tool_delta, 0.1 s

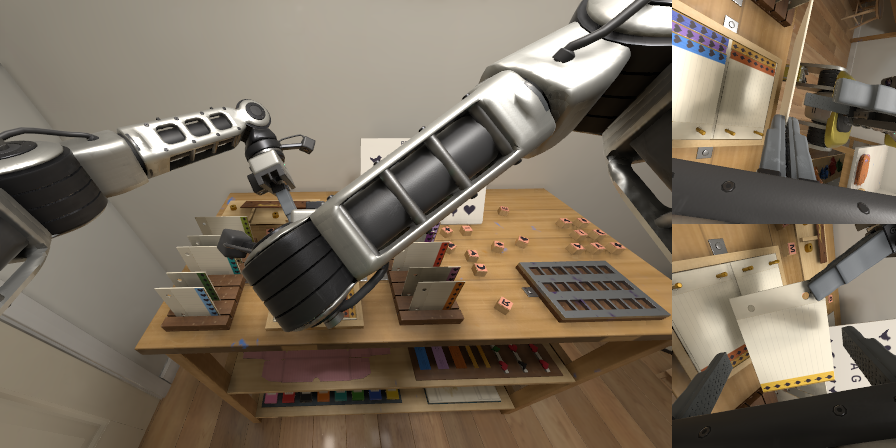R -28 272 253, -1 68 73, -2 -73 68, 110. L -75 268 320, 42 67 -61, 1 -68 -73, 1. Base. Head -2 40. Camera 432, 0 65 76, 100 0 0

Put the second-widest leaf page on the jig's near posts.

R500500500500500500500 L503501503500501500499 B500500500
